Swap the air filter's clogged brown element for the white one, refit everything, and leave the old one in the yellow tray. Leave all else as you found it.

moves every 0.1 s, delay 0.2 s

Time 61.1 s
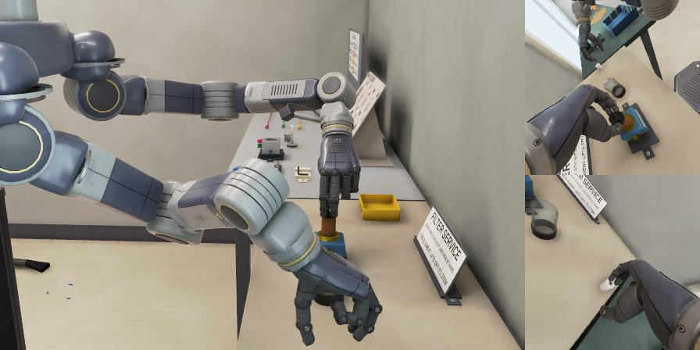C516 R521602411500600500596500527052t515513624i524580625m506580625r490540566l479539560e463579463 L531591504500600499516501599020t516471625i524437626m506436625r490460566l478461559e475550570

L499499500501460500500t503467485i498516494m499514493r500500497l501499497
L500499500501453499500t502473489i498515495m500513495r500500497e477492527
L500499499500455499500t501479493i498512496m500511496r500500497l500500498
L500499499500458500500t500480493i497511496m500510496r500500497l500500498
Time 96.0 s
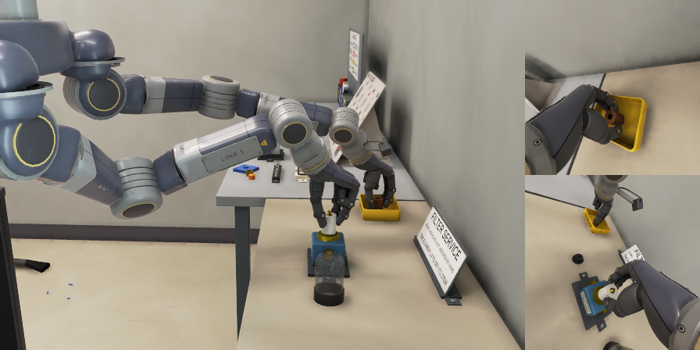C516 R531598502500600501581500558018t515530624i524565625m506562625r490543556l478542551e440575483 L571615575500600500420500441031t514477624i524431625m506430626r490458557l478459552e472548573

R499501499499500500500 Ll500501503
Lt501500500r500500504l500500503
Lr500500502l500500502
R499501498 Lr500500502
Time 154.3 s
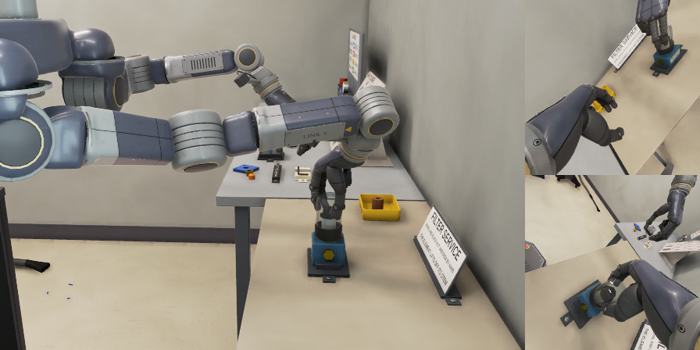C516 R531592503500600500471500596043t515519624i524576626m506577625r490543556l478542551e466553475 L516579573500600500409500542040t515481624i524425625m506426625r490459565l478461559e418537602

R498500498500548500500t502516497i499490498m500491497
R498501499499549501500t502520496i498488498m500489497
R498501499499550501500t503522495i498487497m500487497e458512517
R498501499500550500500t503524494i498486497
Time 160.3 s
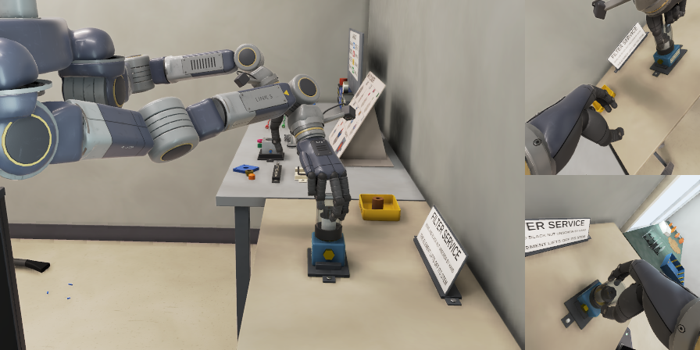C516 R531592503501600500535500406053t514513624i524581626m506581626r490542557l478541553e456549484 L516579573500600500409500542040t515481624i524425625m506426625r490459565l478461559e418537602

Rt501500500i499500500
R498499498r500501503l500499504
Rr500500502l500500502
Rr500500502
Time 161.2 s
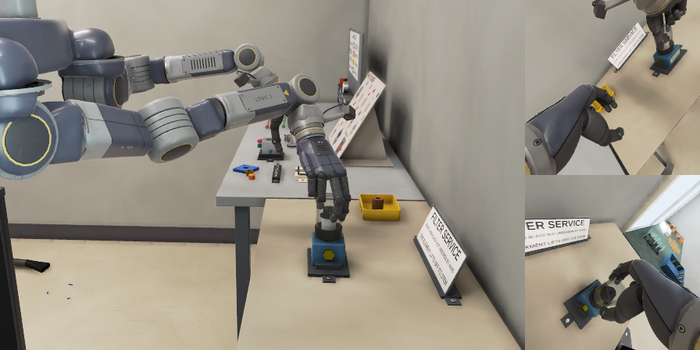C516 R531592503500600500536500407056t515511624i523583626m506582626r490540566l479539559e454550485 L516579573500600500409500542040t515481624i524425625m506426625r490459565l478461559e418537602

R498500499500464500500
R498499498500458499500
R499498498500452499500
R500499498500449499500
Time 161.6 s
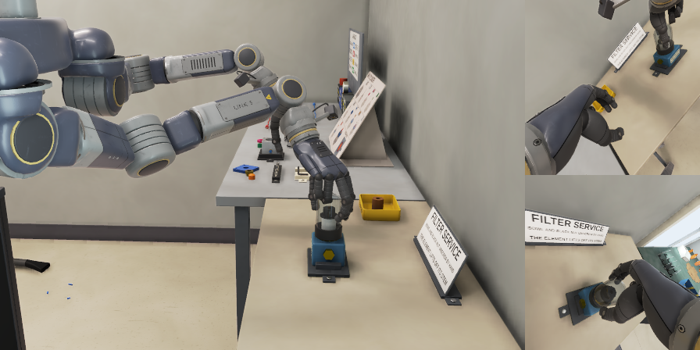C516 R530592503500600500578501438056t515511624i523583626m506582626r490540566l479539559e439562489 L516579573500600500409500542040t515481624i524425625m506426625r490459565l478461559e418537602

R499499498500450499500e486510500
R499499498500450499500
R499499498499450499500
R499499498499450499500
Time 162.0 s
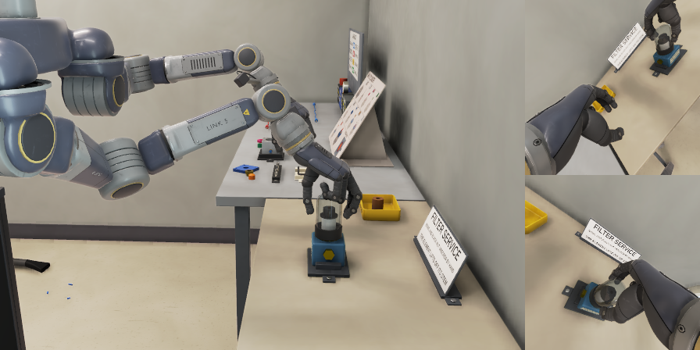C516 R531592503500600501600500499056t515511624i523583626m506582626r490540566l479539559e432567489 L516579573500600500409500542040t515481624i524425625m506426625r490459565l478461559e418537602

R499499498500449500500e529492494
R500499498500448500500
R499499499500447500500
R498499500500447501500t500505500i500495500m500495500e545483482
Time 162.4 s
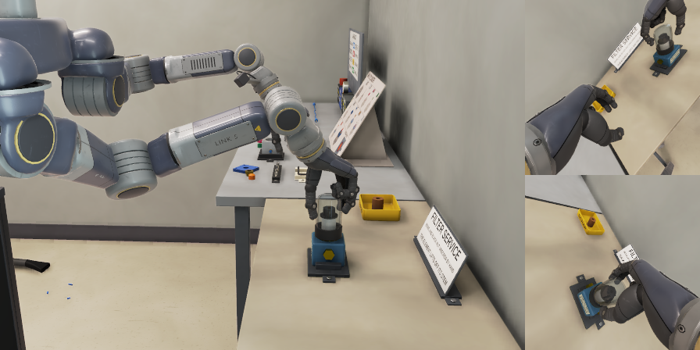C516 R531592503500600500567500574056t515511624i523583626m506582626r490540566l479539559e443565486 L516579573500600500409500542040t515481624i524425625m506426625r490459565l478461559e418537602

R498499499500447501500
R499499499501450500500t500505500i500495500m500495500
R499499498501462500500t500504500i500495500m500495500
R498499498500478500500t500504500
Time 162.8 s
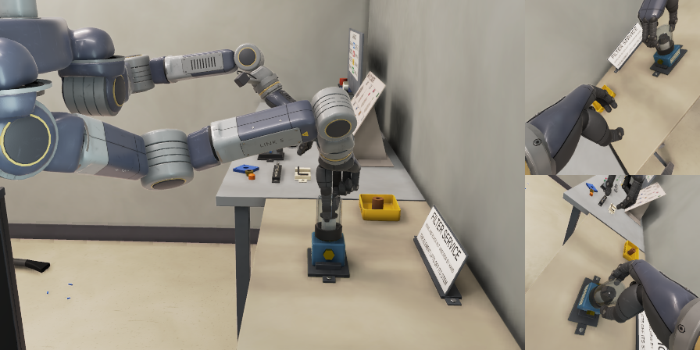C516 R531592503500600500504500600048t515515624i523578626m506578626r490540566l479539559e462558476 L516579573500600500409500542040t515481624i524425625m506426625r490459565l478461559e418537602

R497499498500498500500t500510498i500495499m500495498
R498499498500516500500t502527493i499487497m500487495r500500497l500500498e488505510
R498500499500534500500t504541485i498479494m500479492l501500497
R498499499500547500500t505539487i498480495m500480493r500500497e461516524
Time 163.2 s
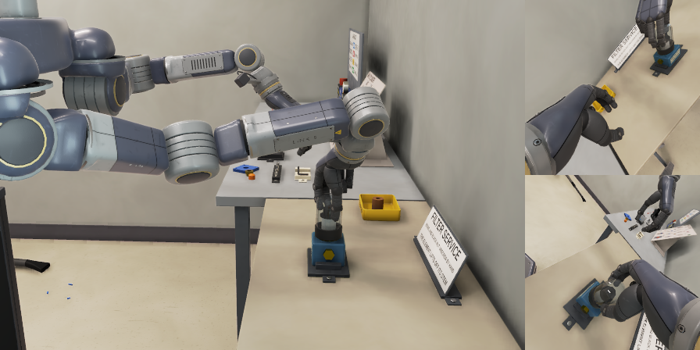C516 R531592503500600500488500599043t514518624i524576625m506576625r490540565l479539559e464557475 L516579573500600500409500542040t515481624i524425625m506426625r490459565l478461559e418537602

R498499499500552500500t505537488m500480494r500500497l501501497
R498499499500552500500t505533490i498482496m499481494
R498499498500552500500t504527493i498486497m499485496r500500497l500500498e459512515
R499499498500552500500t504519496i498489498m500489497r499500497l500500498
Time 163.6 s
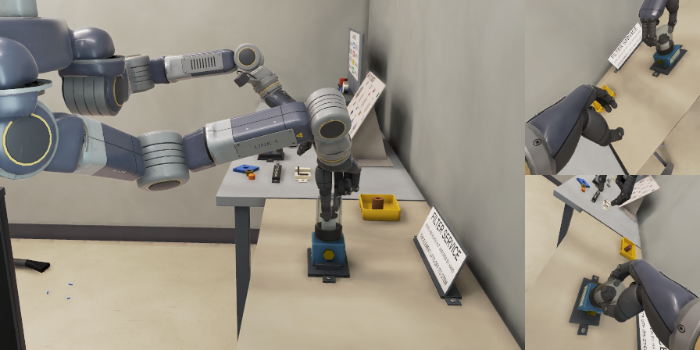C516 R531592503500600500549500587042t514519624i524575625m506576625r491540561l479540555e446565484 L516579573500600500409500542040t515481624i524425625m506426625r490459565l478461559e418537602

R499499498500552500500t504514498i498492499m501492498l500500498
R499499499500551500500t503508499i499494500m500494499r500501497l500501498
R498500499499550500500t501507499i499495499l500501498
R498500499499550500500t501512498i499492499m500492498e499492504
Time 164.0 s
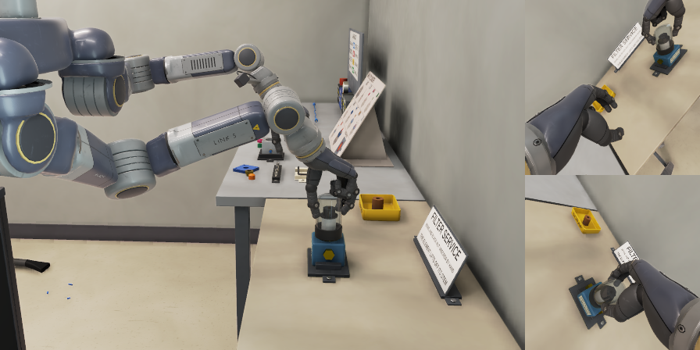C516 R531592503499600501596500529043t516518624i524576625m506576625r490540558l479540553e433568488 L516579573500600500409500542040t515481624i524425625m506426625r490459565l478461559e418537602

R499500500499551500500t501519496i498489498m500489497r499502500l500501499
R499500499499552500500t502526493i498485497m500486496r499502500
R499500499500549500500t502527493i498485497m500485496
R499500499500545500500m500486496r500501499
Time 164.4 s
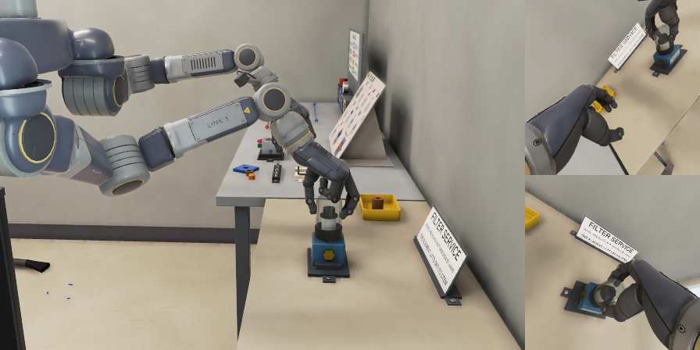C516 R531592503500600500589500455043t516518624i524576625m506576625r490542557l478541551e437563489 L516579573500600500409500542040t515481624i524425625m506426625r490459565l478461559e418537602

R499499498500538500500t501515497i499492499m500492498
R499499498500529500500t500501500i500499500m500499500r500499500
R499499498500516500500t500499500i500502500m500502500
R499499498501497500500t501498500i500503500m500503500
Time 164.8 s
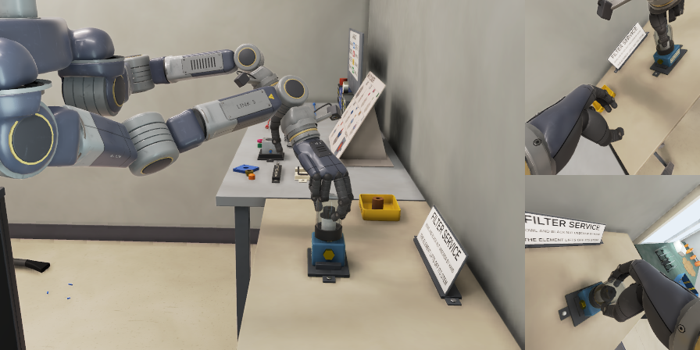C516 R531592503500600500547500412043t515517624i524576625m506575625r490543556l478542551e452551486 L516579573500600500409500542040t515481624i524425625m506426625r490459565l478461559e418537602

R499500499501480500500t501498500i500504500m500504500e476516510
R498500499500467500500t501496500i500505500m500505500r500500502l500499501
R498499499500460500500r500500504l500498504
R498498499500454499500t499498500r500499503l500499503
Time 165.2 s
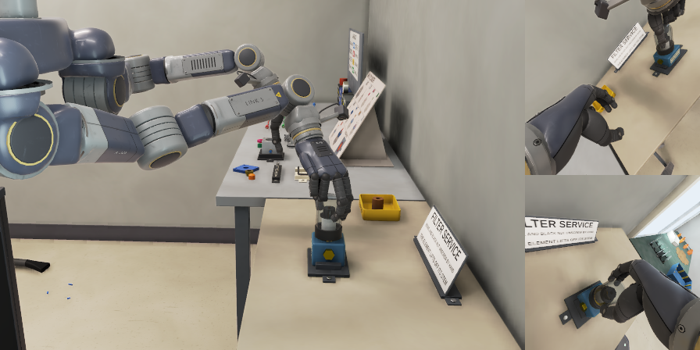C516 R531593503499600500563501422052t516513624i524580625m506580625r490542557l478541551e444557488 L516579573500600500409500542040t515481624i524425625m506426625r490459565l478461559e418537602

R499499498500450499500r500498506l501499505
R499499498500450499500r500499505
R499499498500450499500r500500505l501499504e496513495
R499499498500450499500r500500502l500500502
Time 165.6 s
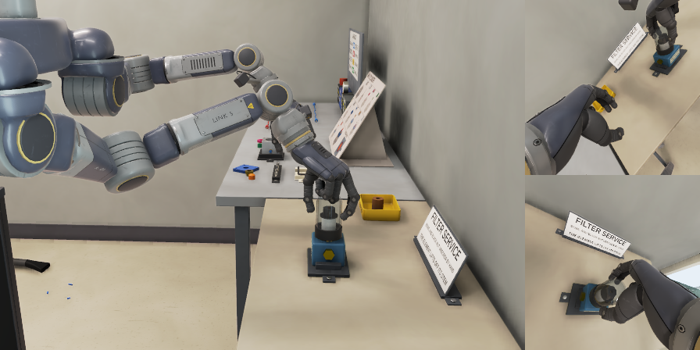C516 R531593503500600501596501473056t515511624i524582625m506582625r490540563l478540556e433567489 L516579573500600500409500542040t515481624i524425625m506426625r490459565l478461559e418537602

R500499498500450499500r500500501l500500502
R499500498500449500500
R499500499500448500500
R499499499500448500500e539487489
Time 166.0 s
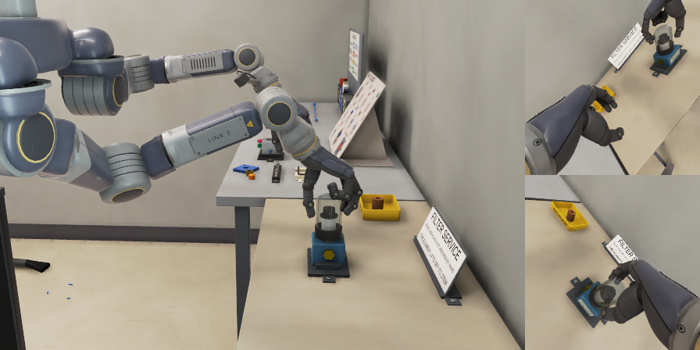C516 R531592503500600500589500546056t515511624i524582625m506582625r490540566l478539559e439569486 L516579573500600500409500542040t515481624i524425625m506426625r490459565l478461559e418537602

R499499499500447500500t500502500i500498500m500498500
R498499499500447500500t500505500i500495500m500495500
R498499499500448500500t500505500i500495500e546479476
R499499499500457501500t500505500i500495500m500495500
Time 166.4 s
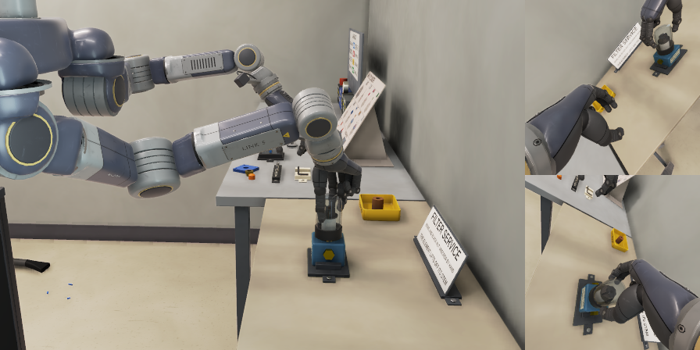C516 R531593503500600500531500595054t515512624i524581625m506581625r490540566l478539560e456563479 L516579573500600500409500542040t515481624i524425625m506426625r490459565l478461559e418537602

R498499498501470501500t500504500i500496500m500496500
R498499498501489500500t500502500i500499500m500499500
R498499498500509500500t501520496i499490498m500491497r500500498l501500498
R498499499500528500500t503537489i498481496m500483494r500500497e477511517
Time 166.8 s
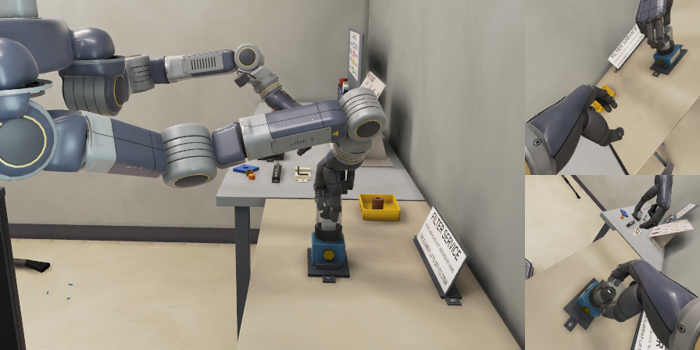C516 R531593503499600500477500597046t515516624i524577625m506577626r490540566l478539560e467557473 L516579573500600500409500542040t515481624i524425625m506426625r490459565l478461559e418537602

R498499499500543500500t505543484i497477494m500478492r500500497l501500497
R498499499500550500500t505539486i498480495m500480493r500500497
R498499499500552500500t505537487i498479495r500500497l501500497e457518519
R498499499500553500500t505532490i498482496m499483495r500500497
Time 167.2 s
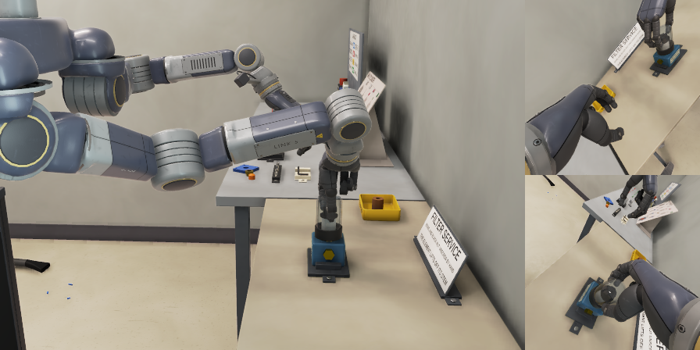C516 R531593503500600500523500597042t514519624i524576625m506576625r490540563l479539557e453564481 L516579573500600500409500542040t515481624i524425625m506426625r490459565l478461559e418537602

R498499499500553500500t504524494i498486498m499487497r500500497l500500498e461510513
R499499499500553500500t504517497i498490499m500490498r500501497l500500498
R499499499499553500500t503512498i499492499m500492499l500500498
R499500499499552500500t502509499i499493499m500494499r500501498l500501498
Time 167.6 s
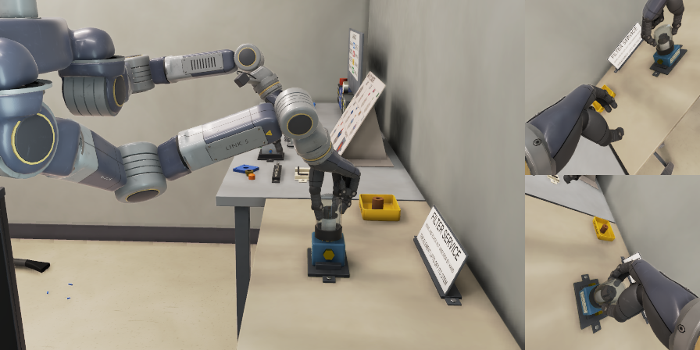C516 R531593503499600501590500544043t515519624i524577626m506576625r490540559l479539554e437569487 L516579573500600500409500542040t515481624i524425625m506426625r490459565l478461559e418537602

R499500499500551500500t501507499i499494499m500495499
R498500499500551500500t501511498i499493499m500494498r499501499l500501499
R498500499499551500500t501518497i499490499m500491498r499502499l500501500
R499500500499549500500t502526494i498486497m500487496e527473502
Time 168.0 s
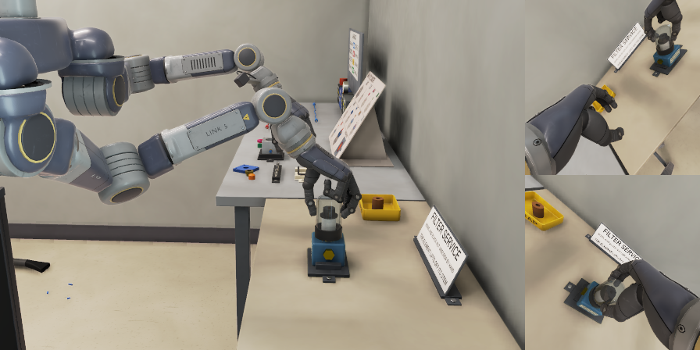C516 R531593503500600501598501479044t516517624i524576625m506576625r490541557l479540552e434567488 L516579573500600500409500542040t515481624i524425625m506426625r490459565l478461559e418537602

R499500500500546500500t502529493i498484497m500486496l500501500
R499500499501541500500t501520496i499489498m500490498
R499499499501532500500t501506500i500497500m500497500
R499499498500523500500t501499500i500501500m500501500l500499500
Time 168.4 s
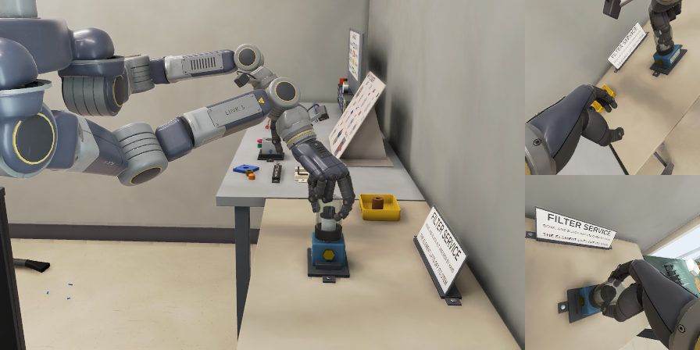C516 R531593503500600500554500416043t515518624i524575625m506575625r490543556l478542551e448556487 L516579573500600500409500542040t515481624i524425625m506426625r490459565l478461559e418537602

R499500498500512500500t501498500i500503500m500503500
Rt501498500i500504500m500504500
Rt501497500i500505500m500505500r500499501l501500501
Rt500496500i500504500m500504500r500498504l501499504
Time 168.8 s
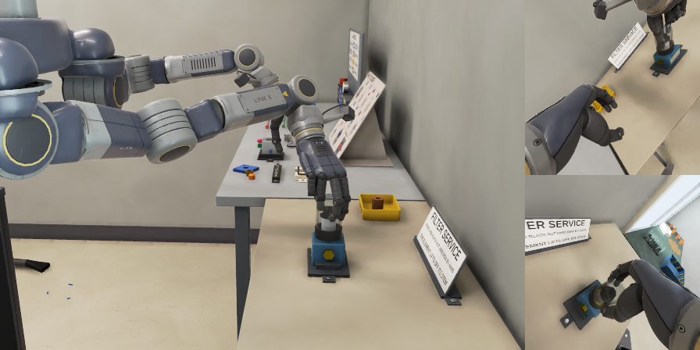C516 R531593503500600499535499406048t515514625i524578625m506577625r490543556l478541552e456549484 L516579573500600500409500542040t515481624i524425625m506426625r490459565l478461559e418537602

Rt500497500r500500504l501499503
R499499499501496500500t500499500i499501500r500499503l501498503
R499499499501488500500r500500502l501498503
R498500499500478500500r500500502
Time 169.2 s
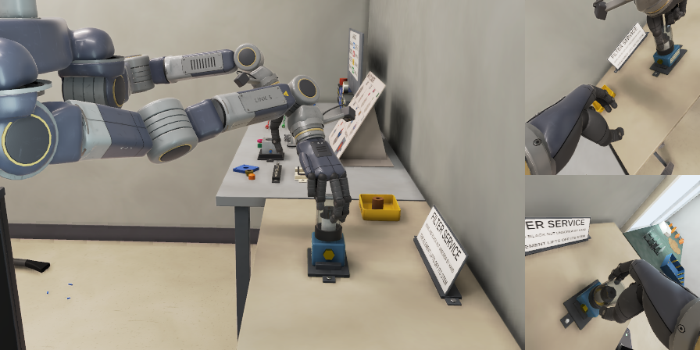C516 R531593503500600500537500407056t515511625i524582626m506582625r490542560l478539555e455550484 L516579573500600500409500542040t515481624i524425625m506426625r490459565l478461559e418537602

R497500499500467500500r500500502e465528510
R498499499500460499500r500500502l500500501
R498499498500455499500r500500502l500501501
R499499498500450499500r500500502e473520501
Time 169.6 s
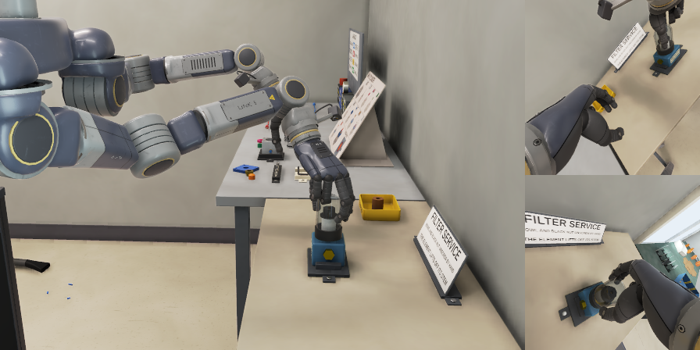C516 R531593503499600501569501427056t515511625i524582625m506582625r490541563l479538557e441561488 L516579573500600500409500542040t515481624i524425625m506426625r490459565l478461559e418537602

R499498498499449499500l500501501
R499498498499450499500r500499501
R499499498500450500500r500499501
R500499498500450500500l501500501
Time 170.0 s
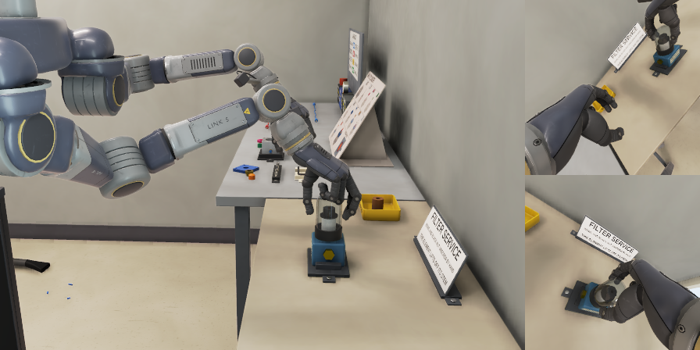C516 R530593503500600500600500492056t515511625i523582626m506582625r490541565l478539559e432568488 L516579573500600500409500542040t515481624i524425625m506426625r490459565l478461559e418537602

R500500498500450499500e524493496
R499499498500449499500
R499499499500447500500
R499499499500447500500t500501500i500499500m500498500e545484484
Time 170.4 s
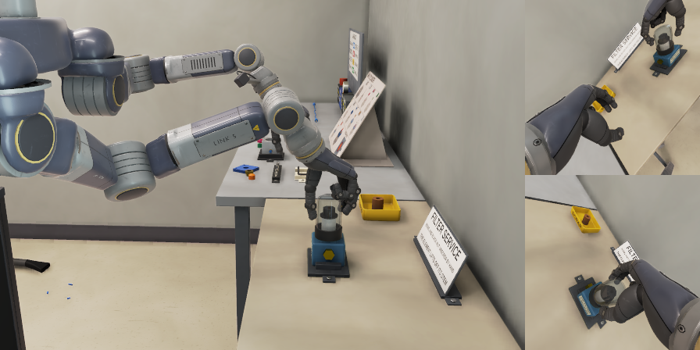C516 R531593503500600500579500561056t515511625i523582626m506582625r490540566l479539560e442566486 L516579573500600500409500542040t515481624i524425625m506426625r490459565l478461559e418537602

R499499499501447500500t500505500i500495500m500495500
R498499500501448500500m500495500
R498499498500457500500t500505500i500495500m500495500
R498499498500470500500t499504500i500495500m500496500
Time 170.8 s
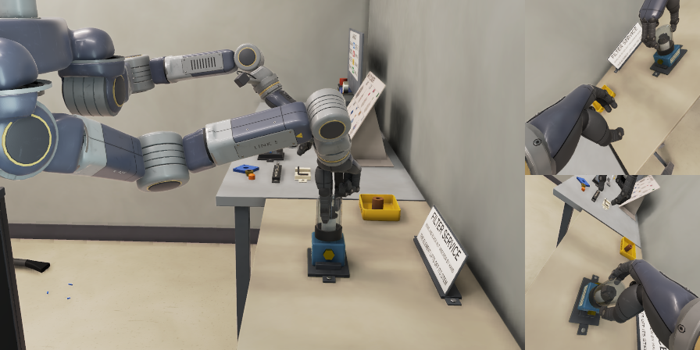C516 R531593503500600500502500600049t516515625i523578626m506578625r490540566l479539560e460560478 L516579573500600500409500542040t515481624i524425625m506426625r490459565l478461559e418537602

R498499498500489501500t499504500i500499500m500499500
R498499498500509501500t500511498i500494499m500494498l500500499
R498500498500528500500t502528493i499486497m500486495r500500497l500500498e477511517
R498500499500543500500t505540486i498479495m499479493l501500497
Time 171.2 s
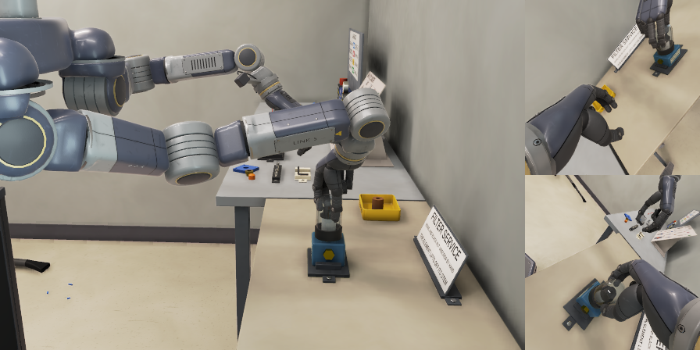C516 R531593503499600500479500598045t515517625i524577626m506577626r490540566l479539560e465557474 L516579573500600500409500542040t515481624i524425625m506426625r490459565l478461559e418537602

R498500499500550500500t505536488i498481496m499481494r500500497e457517524
R498499499500552500500t505533490r500500497l501501497
R499499499499553500500t504528492i498484497m500484496
R499500499499553500500t504522495i498487498m501487497r500500497l500500498e461511512
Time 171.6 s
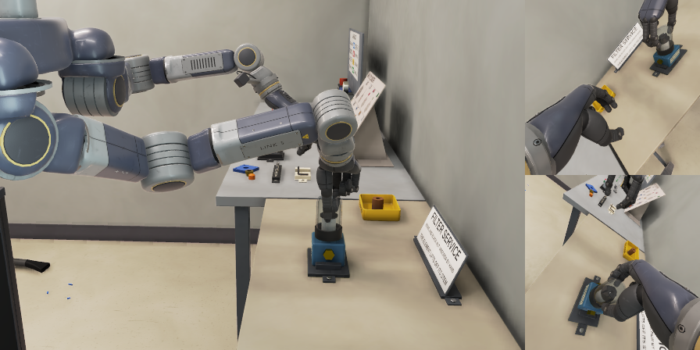C516 R531593503500600501542500591041t514520624i525576625m505576625r490540562l479539557e448564484 L516579573500600500409500542040t515481624i524425625m506426625r490459565l478461559e418537602

R499500499500551500500t502515497i498490499m501490498r500501497l500500498
R498500499500550500500t501511498i498492499m500492498l500500498
R499500499499550500500t501507499i498494499m500494499r500501497l500501498
R499500499499550500500t501505499i499495499m500495499r500501498
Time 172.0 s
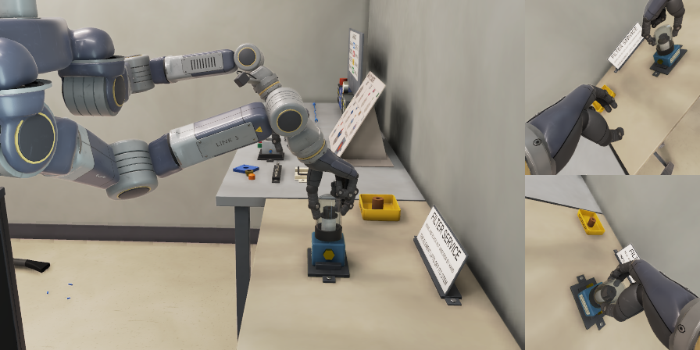C516 R531593503500600501596500527043t516519624i524577626m506576626r490541559l479540553e434568488 L516579573500600500409500542040t515481624i524425625m506426625r490459565l478461559e418537602

R498500499499551500500t501510499i499493499m500493499l500501499
R498500499500552500500t501517497i499490499m500490498r500501500e518482503
R499500499500550500500t502525494i498486497m500487496l500501500
R499500499500546501500m500487496r499501499
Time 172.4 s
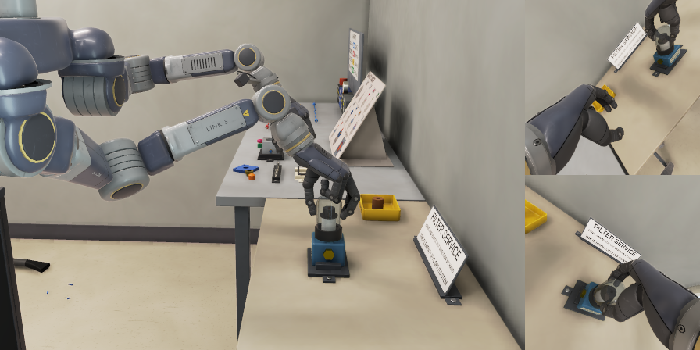C516 R531593503500600500592500462043t516518624i524576625m506575626r490542557l478541552e436565489 L516579573500600500409500542040t515481624i524425625m506426625r490459565l478461559e418537602

R499500499500541500500t501518496i499490498m500490497
R499500499500533500500t500506499i500497500m500497500r500499500
R499500499501523500500t500499500i500501500m500501500l500499500
R499500499501504500500t501498500i500503500m500503500r501500500
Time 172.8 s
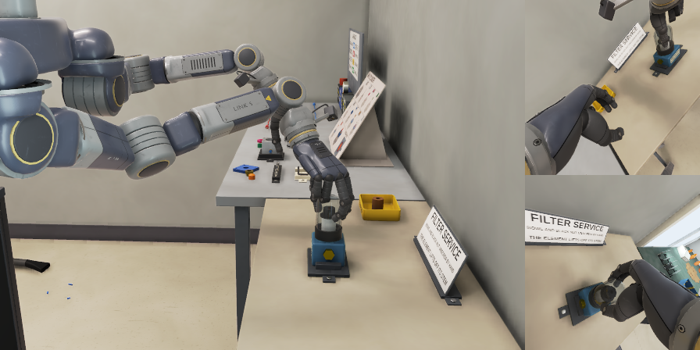C516 R531593503500600499550499414043t516517624i524575625m506575625r490543556l478542552e451553486 L516579573500600500409500542040t515481624i524425625m506426625r490459565l478461559e418537602

R498500499501486500500t501498500i500504500m500504500
R498500499501472500500t501497500i500505500m500505500e467524511
R498499499500462500500t500496500i500504500m500505500r500499504l501499502
R498499498499456499500t499497500l501499505
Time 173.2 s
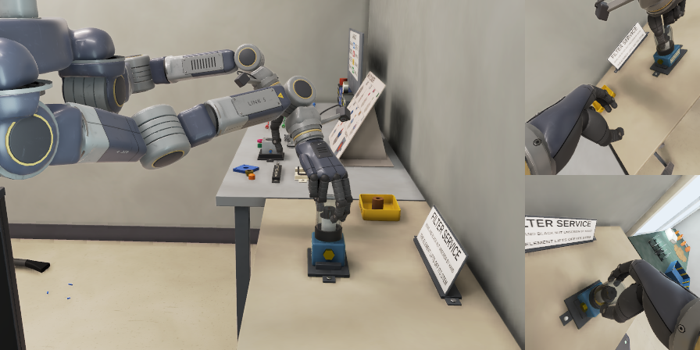C516 R531593503500600501552500415049t516514624i524579625m506578625r491542557l478541552e446556488 L516579573500600500409500542040t515481624i524425625m506426625r490459565l478461559e418537602

R499499498500452499500t499499500i499501500r499499507e469522502
R499499498500450500500l500499503
R499498498500450499500r500499504l500499502e491515496
R499499498500450499500r500500502l500500502
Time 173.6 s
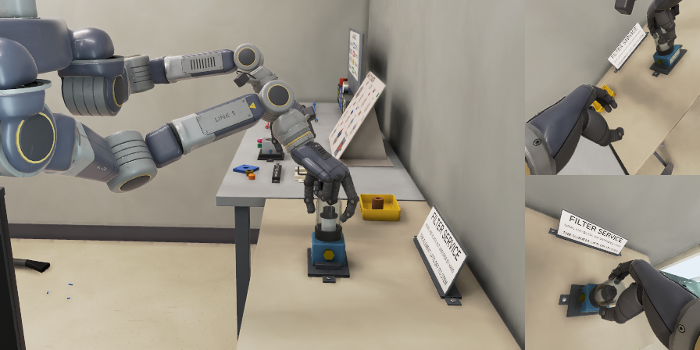C516 R531593503499600501594501466056t515511624i524582625m506582625r490541563l479539556e433566489 L516579573500600500409500542040t515481624i524425625m506426625r490459565l478461559e418537602

R500499498499450499500
R500499499500449499500r500500501l501500502
R499500499500448500500
R499499499500448500500
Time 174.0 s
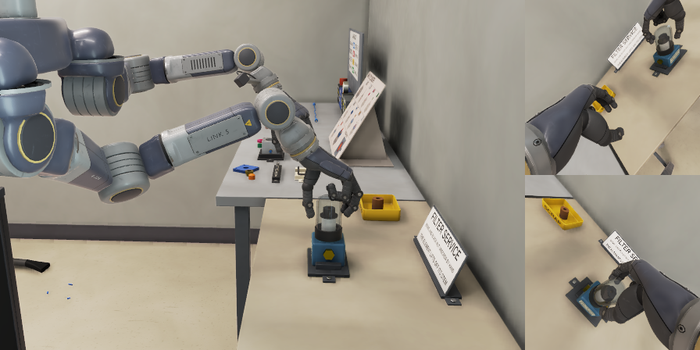C516 R531593503500600500592500539056t515511624i523582625m506582625r490540566l478539559e437569487 L516579573500600500409500542040t515481624i524425625m506426625r490459565l478461559e418537602

R498499499500447500500
R498499499500447500500t500505500i500495500m500495500
R498499499500447501500e546478478
R498499499500452501500t500505500i500495500m500495500
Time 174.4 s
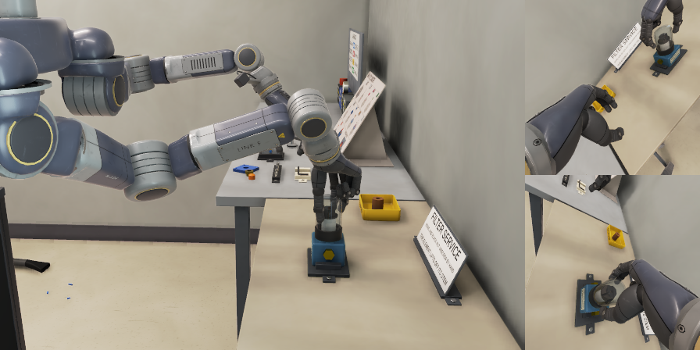C516 R531593503501600500538500592056t515511624i523582625m506582625r490540566l479539560e454565480 L516579573500600500409500542040t515481624i524425625m506426625r490459565l478461559e418537602

R498499499501464501500t500504500i500495500m500495500
R498500498501481500500t500499500i500501500
R498499498500502500500t500513498i500494499m500494498r500500499l500500499
R498499498500521500500t502531492i499485497m500486495r500500497l500500498
